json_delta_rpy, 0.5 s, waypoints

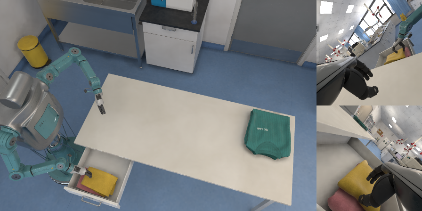R 435 -203 766, 20 0 -98, 98 -1 20, 46, tips 15 16 124, 21 78 125, 4 77 125. L 426 231 978, 21 -27 -94, -58 74 -34, 30, tips 15 -25 124, 21 -70 125, 4 -70 125. Base. Camera 1162 -589 2678, -17 49 -85, 96 29 -3

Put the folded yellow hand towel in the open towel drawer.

{"right": {"position": {"x": -7.5, "y": 0.1, "z": 1.5}, "rotation": {"roll": -0.1, "pitch": 2.9, "yaw": 0.0}, "grip": 0.45, "thumb": {"thumb_x": 0.0, "thumb_y": 1.7, "thumb_z": 0.1}, "index": {"index_x": -0.1, "index_y": -1.4, "index_z": 0.6}, "middle": {"middle_x": -0.1, "middle_y": -1.3, "middle_z": 0.3}}, "left": {"position": {"x": -0.1, "y": 0.0, "z": 0.0}, "thumb": {"thumb_x": 0.2, "thumb_y": -0.1, "thumb_z": 0.0}, "index": {"index_x": 0.0, "index_y": -0.1, "index_z": 0.0}, "middle": {"middle_x": 0.0, "middle_y": 0.1, "middle_z": -0.7}}, "base": {"forward": 0.0, "left": 0.1, "turn_left": 0.0}}
